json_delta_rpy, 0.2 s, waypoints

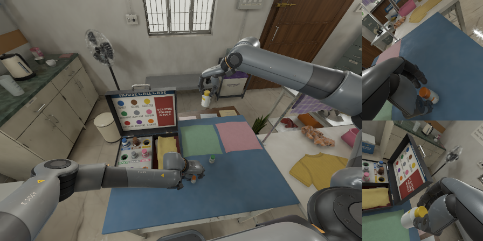R 613 -235 407, 0 0 -100, 75 66 0, 19, tips 17 28 123, 25 64 124, 6 63 124, -14 43 57. L 383 -137 53, -2 0 -100, -12 99 0, 37, tips 17 -20 123, 26 -73 125, 6 -74 124, -13 -40 66. Base. Head -11 46. Camera 129 -16 754, 68 -14 -72, -20 -98 0

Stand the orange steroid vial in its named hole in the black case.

{"right": {"position": {"x": -0.1, "y": 0.1, "z": 0.3}, "grip": 0.05, "thumb": {"thumb_x": 1.6, "thumb_y": 14.9, "thumb_z": -4.0}, "index": {"index_x": 0.0, "index_y": -7.9, "index_z": -2.5}, "middle": {"middle_x": 0.0, "middle_y": -7.0, "middle_z": -3.0}, "ring": {"ring_x": 0.1, "ring_y": -0.3, "ring_z": -0.2}}, "left": {"position": {"x": 0.0, "y": -0.1, "z": 0.1}, "grip": 0.33, "thumb": {"thumb_x": 0.0, "thumb_y": -3.0, "thumb_z": 1.0}, "index": {"index_x": -0.5, "index_y": 5.0, "index_z": 0.0}, "middle": {"middle_x": 0.0, "middle_y": 3.0, "middle_z": 1.0}, "ring": {"ring_x": -0.3, "ring_y": -0.8, "ring_z": -0.8}}}
